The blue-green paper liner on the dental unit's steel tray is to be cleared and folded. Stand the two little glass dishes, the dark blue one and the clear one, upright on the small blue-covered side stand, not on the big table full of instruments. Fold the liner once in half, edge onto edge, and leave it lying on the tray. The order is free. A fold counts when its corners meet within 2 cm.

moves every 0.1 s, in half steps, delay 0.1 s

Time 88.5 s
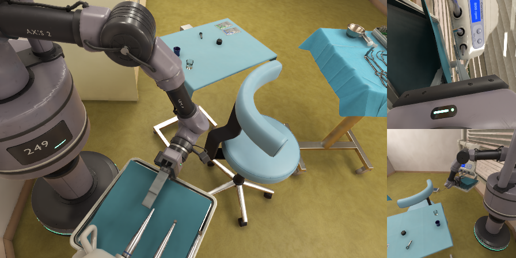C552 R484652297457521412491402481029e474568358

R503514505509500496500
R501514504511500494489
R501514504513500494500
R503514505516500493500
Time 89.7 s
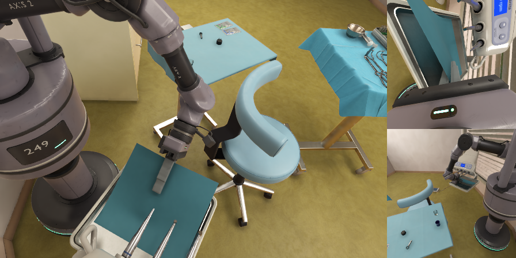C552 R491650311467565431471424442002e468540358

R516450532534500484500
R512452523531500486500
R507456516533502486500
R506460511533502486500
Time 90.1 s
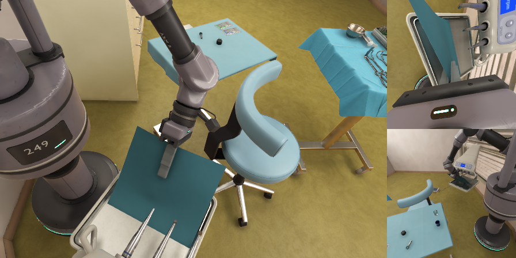C552 R494640316476583450464444425002e459522354

R503464507534500484500
R503468505534500484500
R502472502533500486500
R500476500533500486500
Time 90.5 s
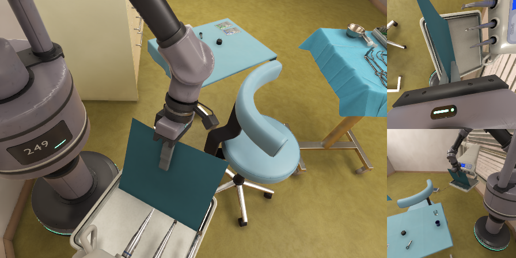C552 R494632318487595472459469414002e449510347

R500478500534502484500
R498482498532502484500
R499488496532500484500
R499494496531500486500
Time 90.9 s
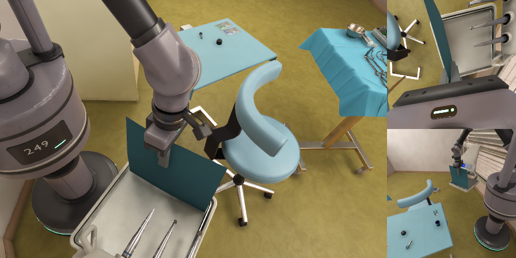C552 R494628317498600496456496410002e441505340

R497500495525500489500
R497504495518500491500
R497508493511500496500
R496512489504500499500
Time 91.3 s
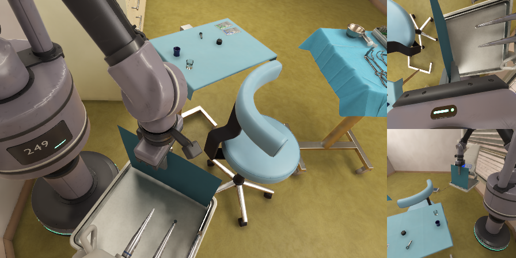C552 R494629316505599511456512411002e439506334

R491518482496500501500
R484524468487500506500
R483532464482500509500
R484538466480500510500
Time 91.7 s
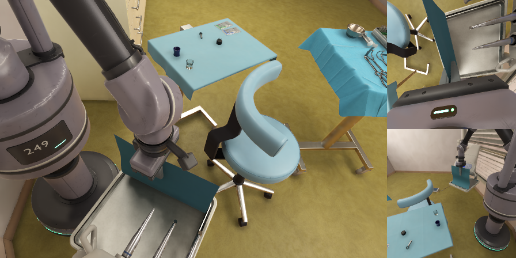C552 R491634310501600504456504410002e441508332

R485542471478500510500
R485546473478500510500
R489546475478500510500
R491546476480500508500
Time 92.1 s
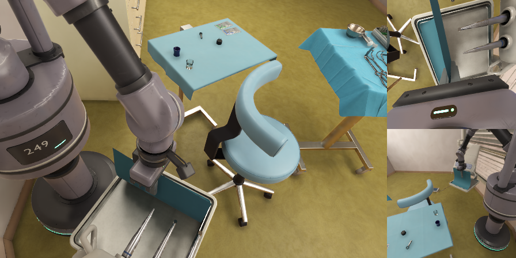C552 R487644304494599488457487411002e447514332

R491542482478500510500
R496534491473500513500
R500524500469500514500
R502516500466498516500
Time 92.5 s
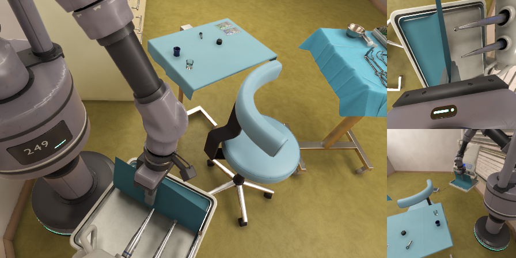C552 R486652302485594470459467415002e455521336

R502510498473498511500
R502504500487500506500
hold
hold
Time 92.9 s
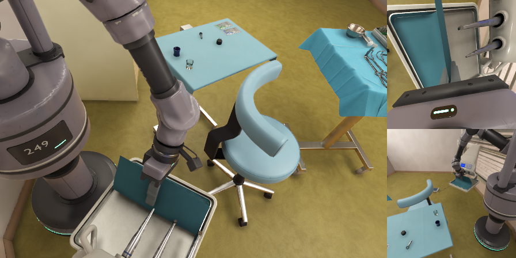C552 R486653301480589459461454420002e459525340

R500500500
hold
R500500500500500500520
hold
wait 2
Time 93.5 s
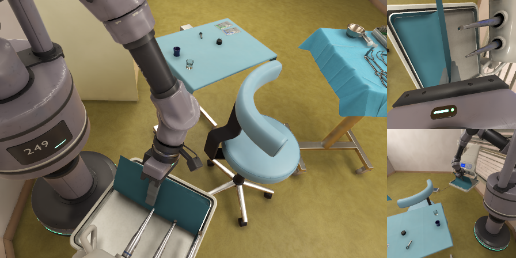C552 R487653302480589459461455420002e459525340

hold
hold
R500500500500500500526
R503504507502500498500
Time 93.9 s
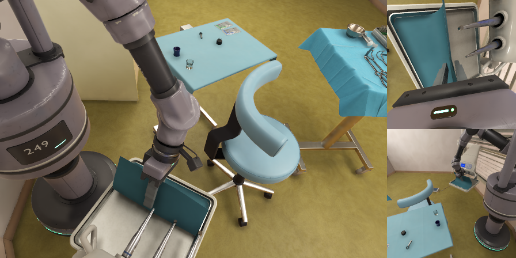C552 R487653302480589459461454420032e459525340

R507510514507500497533
R508514520511500494500
R512516523514500493532
R511514525518500491500
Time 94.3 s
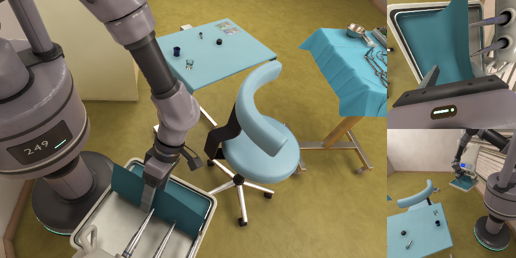C552 R488656305483592465460461417086e459526340

R513512527520500490514
R513510527520500490500
R513508525520500490500
R510506520520500490500
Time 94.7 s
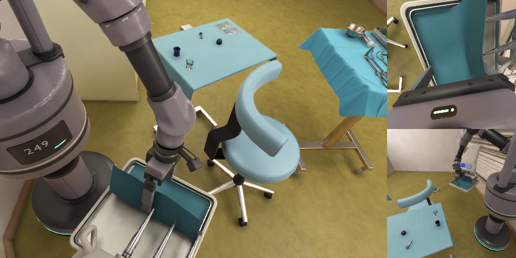C552 R491658311489597478458476413110e458525338

R507504514518500491500
R503506507518500491500
R501508504518500491500
R500510500516500493500
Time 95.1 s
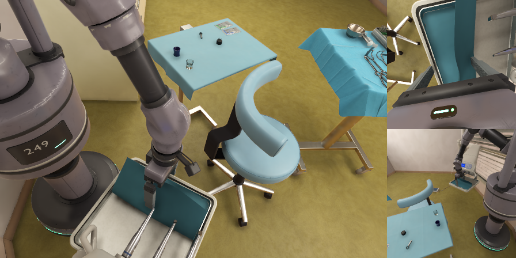C552 R492660314496600492457491410110e456524333

R500512500514500493500
R500512500511500494500
R500512500509500496500
R500512500509500496500
